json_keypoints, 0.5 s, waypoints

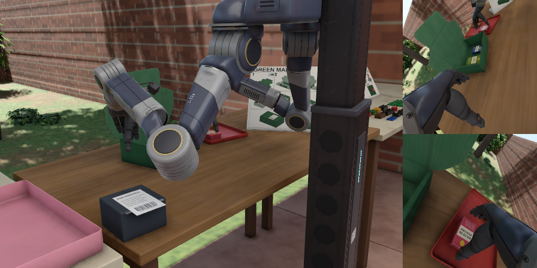R 483 -262 833, -1 1 -100, 94 -34 -1, 96, tips 15 -10 123, 21 104 125, 4 104 125, -13 105 121, -28 101 104. L 401 259 923, -1 0 -100, -57 82 0, 96, tips 16 12 123, 21 -105 124, 4 -106 125, -12 -106 122, -28 -104 102. Base. Camera -385 1028 1255, 55 -79 -28, -82 -57 -3
{"right": {"points": [483.4, -262.9, 953.5, 428.1, -242.3, 833.9, 537.2, -281.7, 833.0], "thumb": [14.9, -10.5, 123.5], "index": [20.9, 103.6, 124.7], "middle": [4.0, 104.1, 125.4], "ring": [-12.9, 104.5, 121.5], "little": [-27.9, 100.9, 104.2]}, "left": {"points": [402.2, 259.6, 1042.8, 368.3, 306.8, 922.9, 434.7, 211.7, 922.8], "thumb": [15.5, 12.4, 122.8], "index": [21.0, -105.5, 124.3], "middle": [4.0, -106.3, 125.0], "ring": [-12.4, -106.2, 121.9], "little": [-27.7, -104.1, 102.4]}, "base": [0.0, 0.0, 0.000]}

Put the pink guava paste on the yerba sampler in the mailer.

{"right": {"points": [483.3, -262.7, 920.8, 428.1, -242.3, 801.2, 537.2, -281.6, 800.4], "thumb": [15.0, -11.0, 123.4], "index": [20.9, 105.1, 124.4], "middle": [4.1, 104.9, 125.3], "ring": [-12.8, 105.2, 121.4], "little": [-28.3, 103.3, 102.7]}, "left": {"points": [402.1, 259.6, 1042.9, 368.2, 306.7, 922.9, 434.6, 211.6, 922.9], "thumb": [15.4, 11.9, 123.2], "index": [20.9, -105.7, 124.5], "middle": [4.1, -106.4, 125.4], "ring": [-12.3, -106.4, 121.8], "little": [-27.8, -104.4, 102.5]}, "base": [0.2, -0.1, 0.000]}
